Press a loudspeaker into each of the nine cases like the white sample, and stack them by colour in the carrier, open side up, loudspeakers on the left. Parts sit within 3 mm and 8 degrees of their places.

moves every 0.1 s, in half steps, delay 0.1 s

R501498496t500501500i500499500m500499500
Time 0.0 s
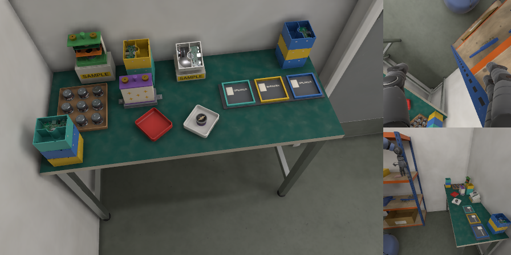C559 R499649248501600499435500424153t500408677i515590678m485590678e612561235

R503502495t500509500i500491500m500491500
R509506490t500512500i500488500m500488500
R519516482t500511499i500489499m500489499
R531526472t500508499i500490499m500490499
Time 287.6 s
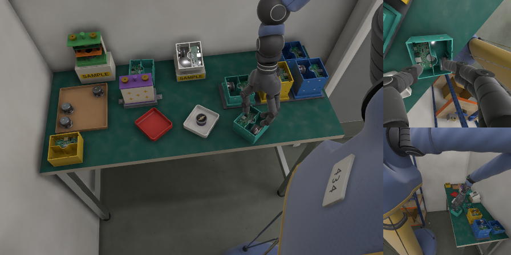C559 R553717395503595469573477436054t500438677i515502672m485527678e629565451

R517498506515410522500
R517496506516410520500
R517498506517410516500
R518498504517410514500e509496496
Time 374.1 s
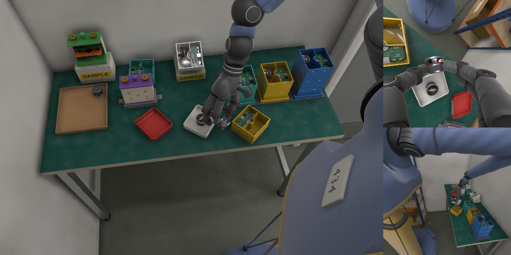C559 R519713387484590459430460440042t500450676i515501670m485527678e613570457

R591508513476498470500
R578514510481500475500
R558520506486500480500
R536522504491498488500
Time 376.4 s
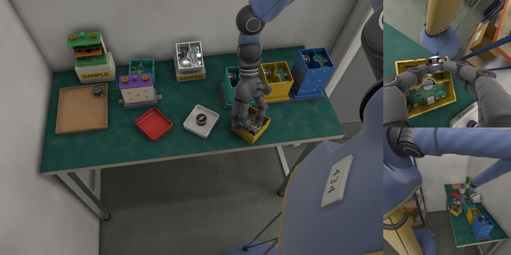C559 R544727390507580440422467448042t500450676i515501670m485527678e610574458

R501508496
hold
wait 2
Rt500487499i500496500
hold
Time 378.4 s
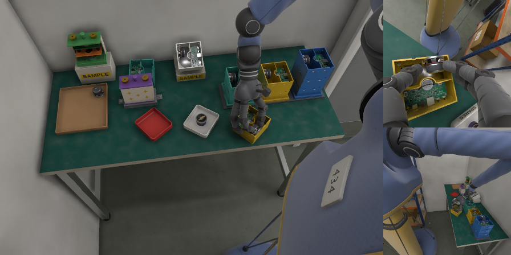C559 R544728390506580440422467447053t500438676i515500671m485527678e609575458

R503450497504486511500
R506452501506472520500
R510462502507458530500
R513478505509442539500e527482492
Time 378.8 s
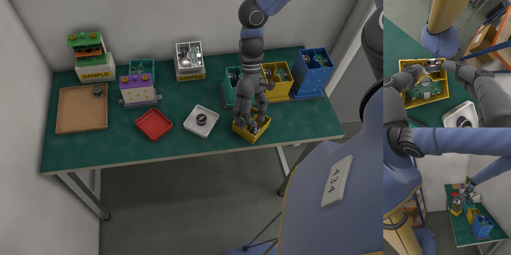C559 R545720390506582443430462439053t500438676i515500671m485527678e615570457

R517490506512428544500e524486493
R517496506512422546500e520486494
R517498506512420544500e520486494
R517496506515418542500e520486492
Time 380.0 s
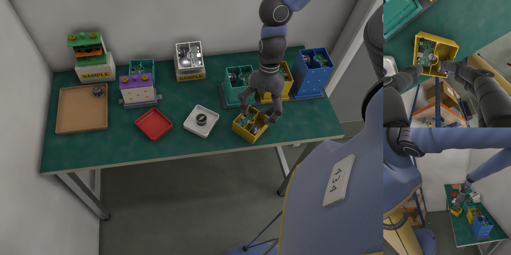C559 R555717396503597476592488462053t500438676i515500671m485527678e625561453

R517498506517410516500e509494496
R519498507517410514500e507492496
R517496506518410512500e507492496
R515498506517418508500e505496497
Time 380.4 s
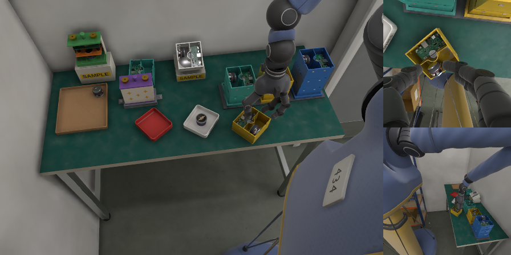C559 R558718399501599488597502526053t500438676i515500671m485527678e627560452

R514498503513430505500
R510498500510448502500
R508496500506468501500
R502498499504484501500
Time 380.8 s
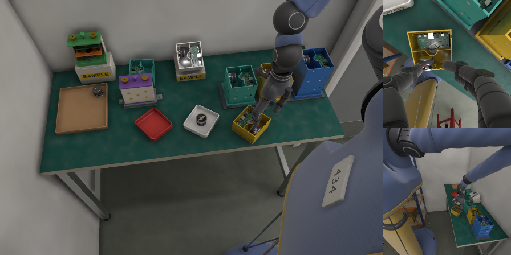C559 R561718400500600498571501570053t500438676i515500671m485527678e627559452

hold
hold
hold
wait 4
R501504496t500513500i500541508m500521500
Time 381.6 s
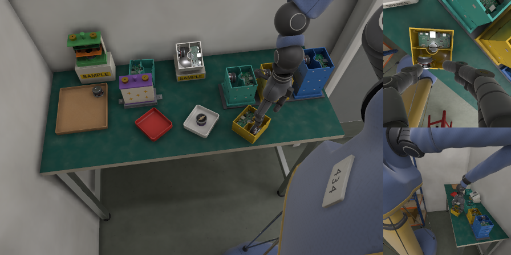C559 R561718400500600500566500575053t500438676i515500671m485527678e627559452

R501510496t500504500i500552508m500529500
R501518496t500498500i500545505m500529499
R500524498i500529499m500517499
R502526499500500498500i500515499
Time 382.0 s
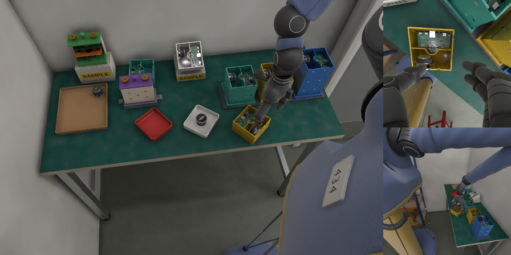C559 R561720400500600500566500575083t500443676i515545679m485552678e626560452

R503524497m500503500
R505522497
R506524499
R506526499
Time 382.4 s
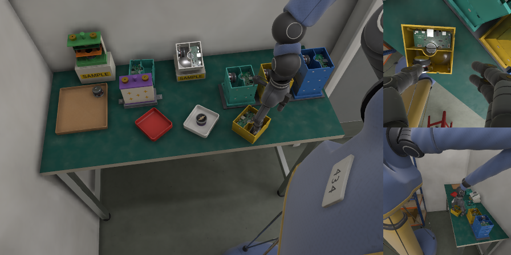C559 R562726400500600499566500575098t500439676i515559678m485559678e622563454

R506524499
R506524499t500501501
R508528500
R510530502
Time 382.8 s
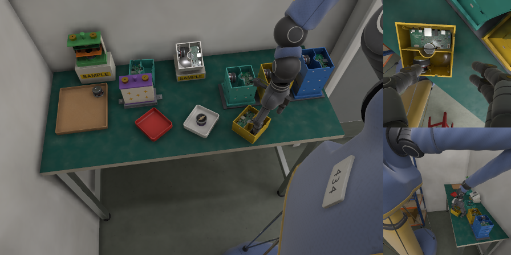C559 R562729400498600498566503575100t500437675i515559678m485559678e621564454

R510530502t500503502
hold
Rt500505503
Rt500506503
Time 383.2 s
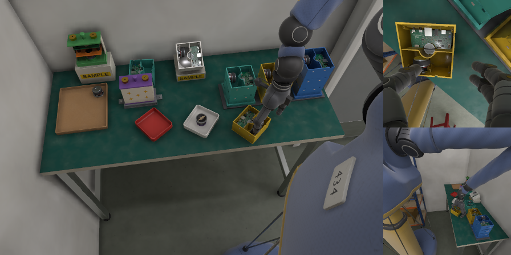C559 R562730400495600495566507575101t500436675i515559678m485559678e623562454

R508526500
R508524500t500507503
R508512500t500507503
R506498499t500508503
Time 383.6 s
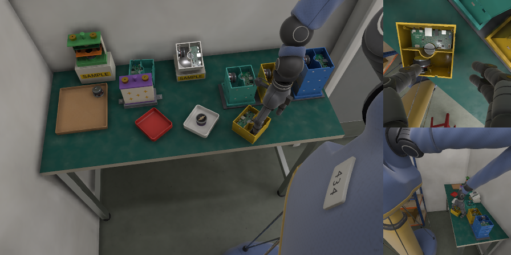C559 R562730400495600494566508575101t500436676i515559678m485559678e623562453

R493480496t500509503
R477462494t500509502
R451462490508498494500
R435474487t500498498
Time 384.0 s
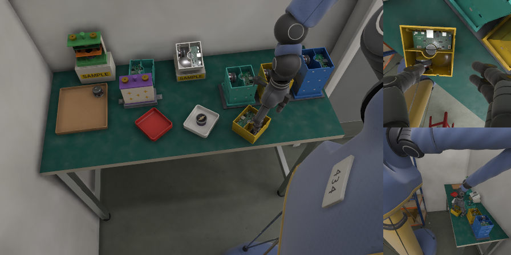C559 R560726400499600498566503575094t500443679i515559678m485559678e622563454

R442486486t500495498
R459492490t500495498
R481496493
R495498497
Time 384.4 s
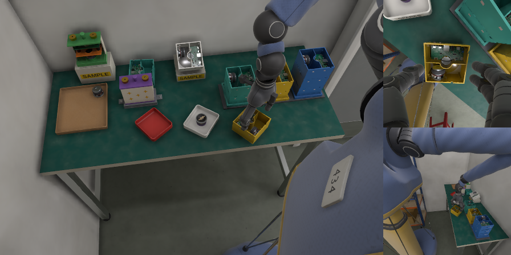C559 R549722398500600500566500575097t500440677i515559678m485559678e615569457

hold
hold
R501508496t500496500i500504500m500504500
R500522498t500493500i500507500m500507500
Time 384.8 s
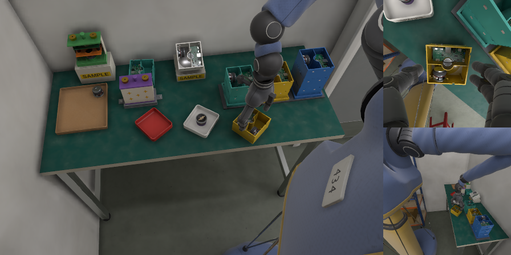C559 R548722398500600500566500575098t500439677i515559678m485559678e614570457

R502536499
R502544499
R502538499
R502526499
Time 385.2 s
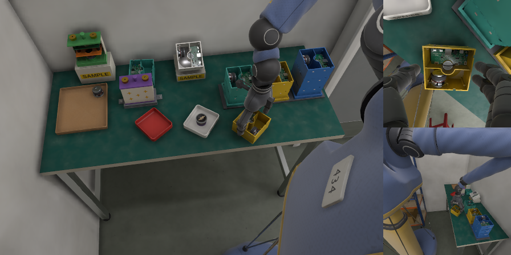C559 R548729398501600500566500575111t500433677i515566678m485566678e610574458

R501510496500500502500
hold
hold
hold
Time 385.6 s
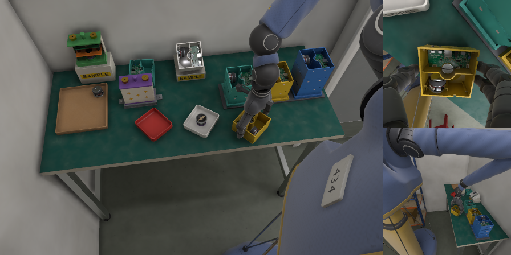C559 R548733398500600500566500575111t500433677i515566678m485566678e609575458

Rt500507500i500496500m500495500
Ri500489500m500489500
R500498498i500489500m500489500
Rt500504500i500495500m500494500
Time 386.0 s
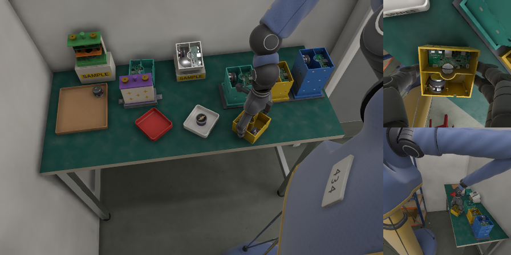C559 R548733398500600500566500575099t500438677i515560678m485560678e609575458

Rt500499500i500501500m500499500
Rt500505500i500496500m500495500
Rt500511500i500491500m500491500
Rt500513500i500490500m500490500
R500496498t500516500i500488500m500487500
R500486498500502500500m500487500
R502472500500506500500i500488499
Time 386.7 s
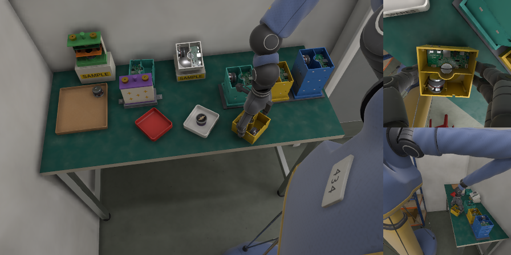C559 R548733398500600500566500575095t500439677i515557678m485557678e609575458

R508448510500520500500
R513426522500536500500e564446482
R520406536500558500500e587432469
R526398547500576500500e598424459
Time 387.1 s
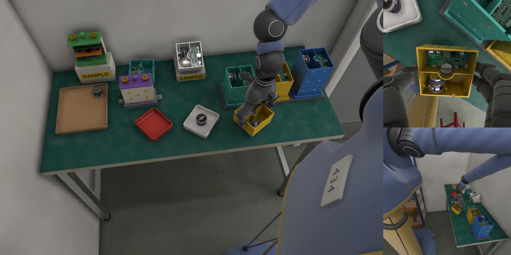C559 R550721402500600500579501561095t500439677i515556678m485556678e616568456

R530402556500588500500e595426453
R531412559500594500500e590430449
R531424561500596500500e584442448
R530436563500596500500e571454451
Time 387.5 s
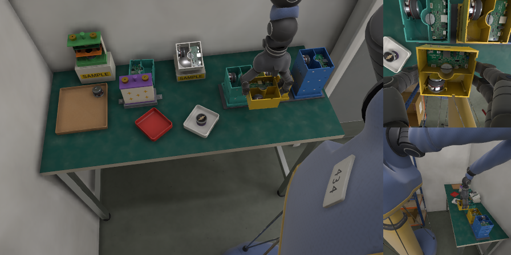C559 R556701414500600500600500501095t500439677i515556678m485556678e636553447

R530452563500596500500e560462457
R530464563500596500500e550468462
R531478561500596500500e540478468
R531492561500596500500e533488475
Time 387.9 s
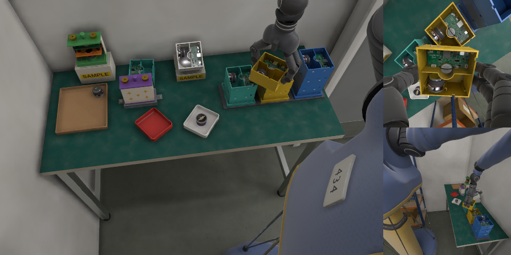C559 R562692428500600500577500436095t500439677i515556678m485556678e650544438

R528506556500588500500e518496486
R523518549502576500500e510502494
R516528535502556500500e497510503
R511530521500538500500e494514507
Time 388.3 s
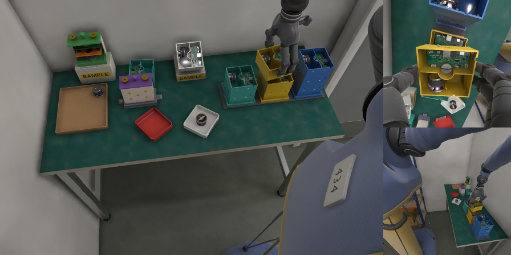C559 R568695440500600500526500403095t500439677i515556678m485556678e655542434

R506524510500518500500
R502516500
R501506496502500500500
hold
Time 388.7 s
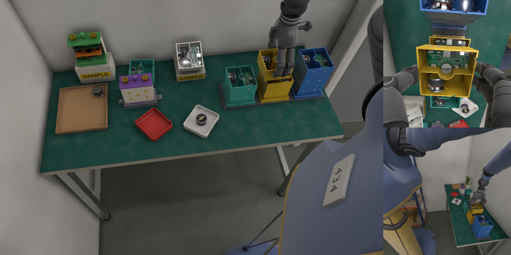C559 R569701442500600500514500401095t500439677i515556678m485556678e653544435

hold
hold
R505498497
R511498496
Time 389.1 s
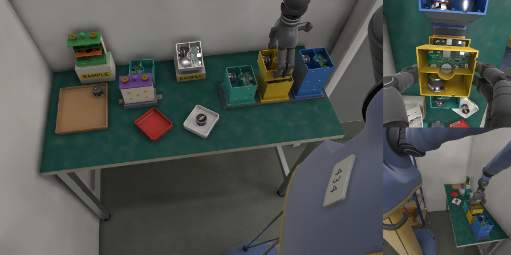C559 R569701442500600500514500401095t500439677i515556678m485556678e653544435

R518502494500500502500
R520504494
R515508495501500502500
R509508496
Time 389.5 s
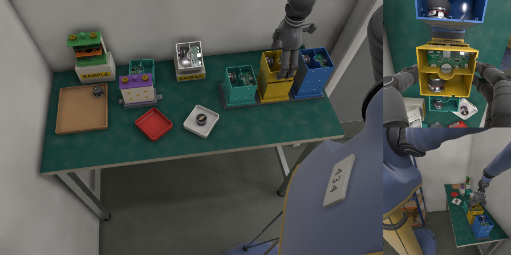C559 R573702441499600500514500401095t500439677i515556678m485556678e655543434

R503506497
R499504498
hold
hold
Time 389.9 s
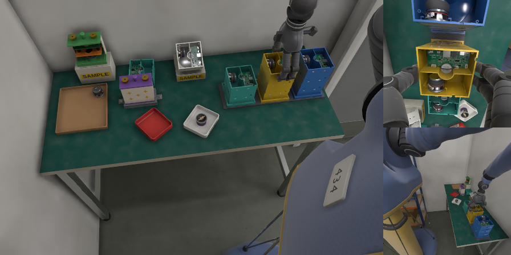C559 R573704441498600500514501401095t500439677i515556678m485556678e655543434

hold
hold
hold
R500500498
R500502498
R500496498
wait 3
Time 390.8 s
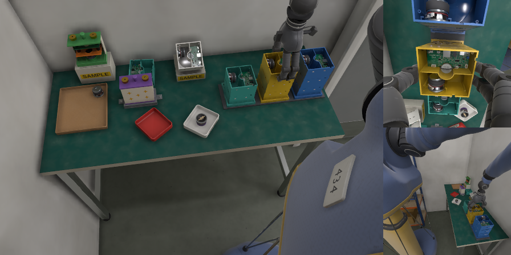C559 R574704441498600500514501401095t500439677i515556678m485556678e655543434

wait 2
Rt500513499i500491500m500490499
Rt500505500i500497500m500496500
R499494498t500499500i500501500m500501500
R499492498t500498500i500502500m500502500
R501486496t500497500i500503500m500503500
R501476496t500496500i500504500m500504500
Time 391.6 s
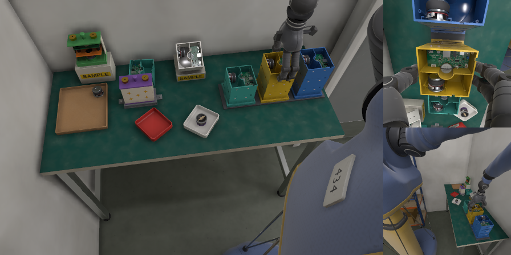C559 R573703441498600500514501401099t500437677i515558678m485558678e655543434

R500462498t500493500i500509500m500508500
R499452498t500495500i500507500
R499458498t500499500
R500470498
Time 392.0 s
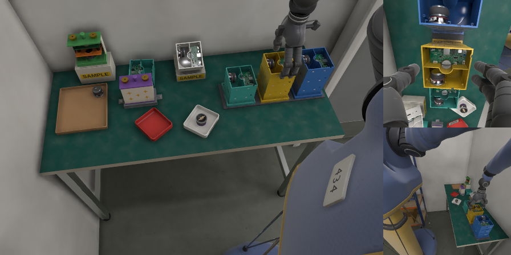C559 R574696441498600501514501401112t500431677i515565678m485565678e658539431

R500484500e510502494
hold
hold
hold
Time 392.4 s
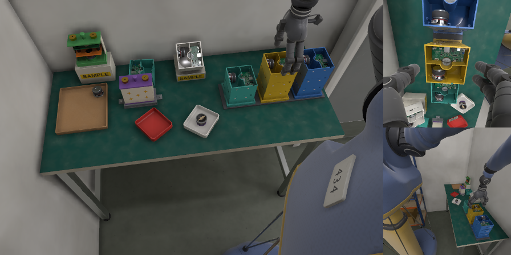C559 R574693441498600501514501401112t500432677i515566678m485566678e660539429

hold
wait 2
R497498497
hold
hold
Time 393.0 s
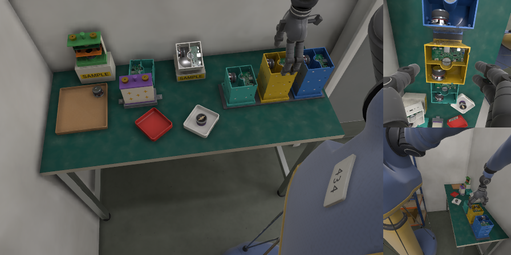C559 R573693441498600501514501401112t500432677i515566678m485566678e660539429

hold
R494492499500498500500
R486486499500496500500
R462486503500488500500
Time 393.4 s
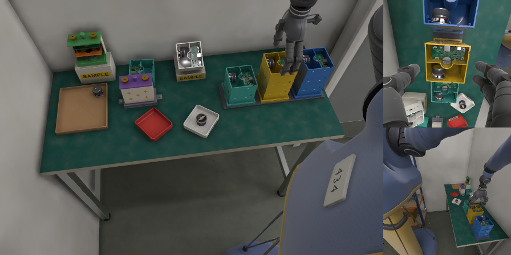C559 R573692441498600500515501401112t500432677i515566678m485566678e659539429

R437490508502480500500
R408498513504470499500e440542554
R387504517505464497500e416556569
R373510517505460497500e405564572
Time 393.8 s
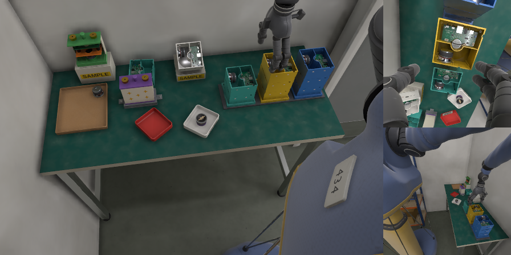C559 R558691443498600502531502405112t500432677i515566678m485566678e652543436

R371512517506458499500e398564566
R371512517506458499500e396570560
R371510517507458497500
R373514515507458497500
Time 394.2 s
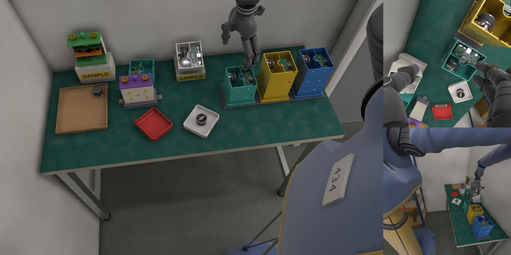C559 R531694447498600504559504419112t500432677i515566678m485566678e631556450

R375512516507458497500
R375512518507458497500
R373512517507458497500
R373512515507458497500
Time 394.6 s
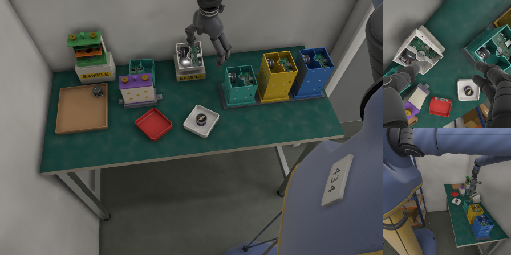C559 R503698451499600507581505441112t500432677i515566678m485566678e607570459

R375512516507458496500
R375510518507458496500e381548509
R375512518507458496500
R373510517507458496500
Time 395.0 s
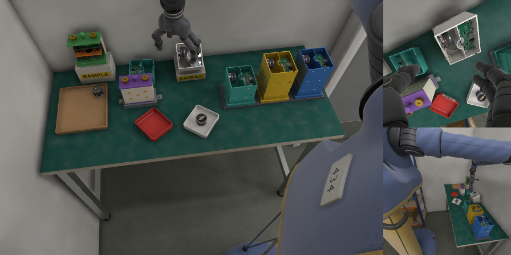C559 R476701455499599510595504469112t500432677i515566678m485566678e582583462

R377512516507458496500
R387518517507462497500
R402528514507468497500
R428544510507476497500
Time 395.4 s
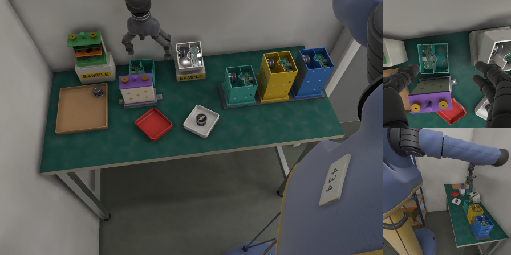C559 R451705459499599513600501498112t500432677i515566678m485566678e558591460

R453554507504484499500
R481558504504492501500
R496552501
R505536497e493512496
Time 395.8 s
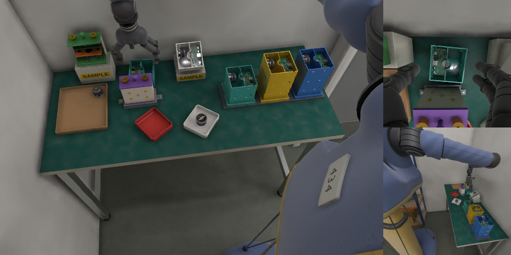C559 R441717460499599515600499509112t500432677i515566678m485566678e545598457

R504518499
R502504499
R504500499500500500500
hold
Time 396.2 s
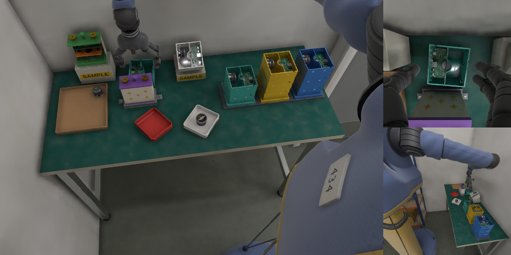C559 R441721460499599515600500509112t500432677i515566678m485566678e544599456

hold
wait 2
R503496497
R505496497
hold
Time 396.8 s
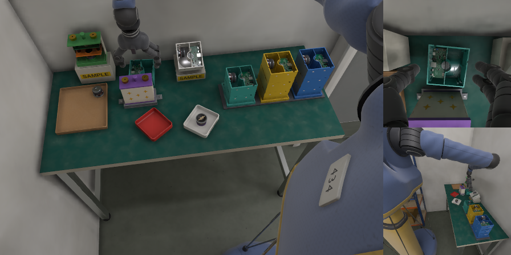C559 R442721460499599515600500509112t500432677i515566678m485566678e545599456

hold
hold
R500508498500504500500
R500522498500506500500
R500538498500506500500
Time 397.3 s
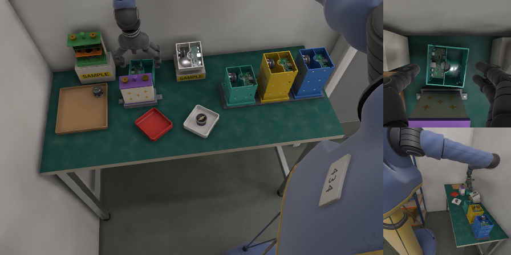C559 R442722460499599515600500508112t500432677i515566678m485566678e545599456

R500548498
R500542498
R501528496
R501510496501502502500
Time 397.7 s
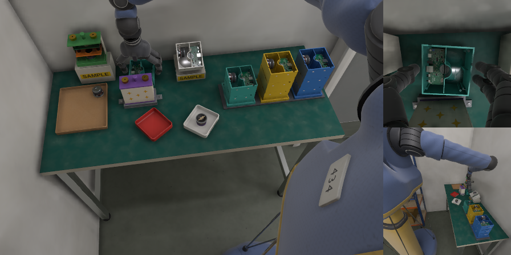C559 R442731460500599515600499505112t500432677i515566678m485566678e542604455

hold
hold
hold
Rt500507500i500495500m500496500
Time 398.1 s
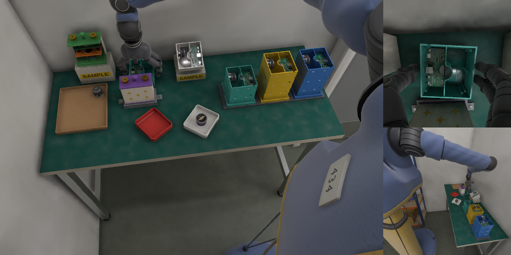C559 R442733460499599516600500504112t500432677i515566678m485566678e543604455

Rt500508500i500488500m500488500
Rt500506500m500489500
Rt500507500i500494500m500495500
Rt500497500i500500501
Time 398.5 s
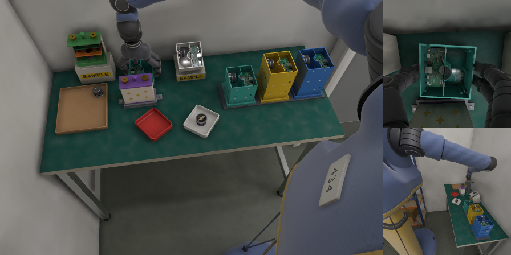C559 R442733460499599515600500504096t500439677i515557678m485557678e543604455

Rt500501500i500497500m500497500
Rt500506500i500493500m500493500
Rt500510500i500491500m500491500
R500494498t500512500i500488500m500488500
R500486498t500513500
R502472499i500489499
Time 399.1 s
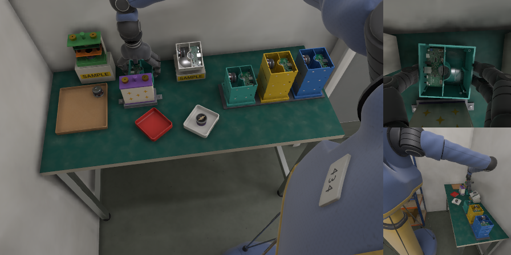C559 R442733460499599515600500504093t500439677i515554678m485554678e543604455

R502452499i500490499
R501432496m500491499
R499414496
R501404496t500512500i500491500
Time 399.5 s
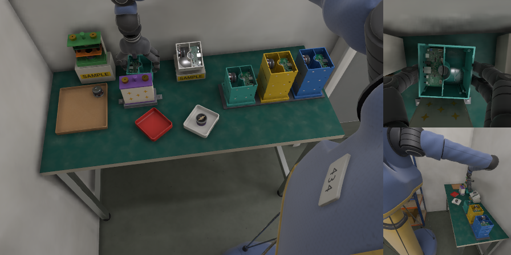C559 R442725460499599516600501504092t500439677i515553678m485554678e545601456

R502400499
R503402497i500492500m500492500e504464507
R510406492499502498500e504450509
R522412485499504498500e512438511
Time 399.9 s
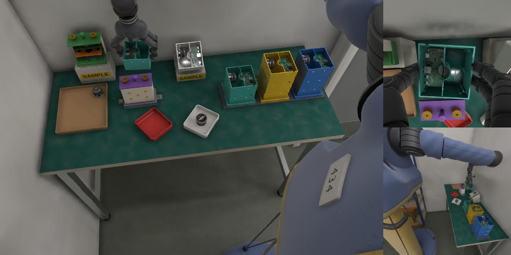C559 R442705460498599516600501504093t500439677i515554678m485554678e548593458

R544426469500510500500e526432512
R566438456500514500500e544442513
R589454443498518500500t500513500i500490500m500491500e559466510
R604464434496522499500e570480508
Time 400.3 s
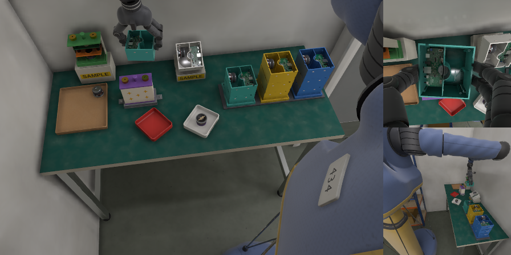C559 R451690455499599516600501498093t500439677i515554678m485554678e555580461

R613474430497524497500e574476507
R614482428497524497500e573474505
R614488428499524498500e569476502
R616496427499524498500e574482501
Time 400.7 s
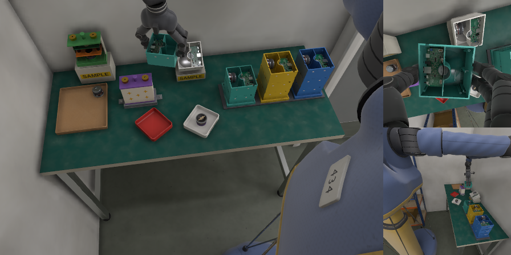C559 R473684442502599515598501482093t500439677i515554679m485554678e570574462

R616504427498524500500e572488499
R614512426496524499500
R614520426497524497500
R614526428499524498500
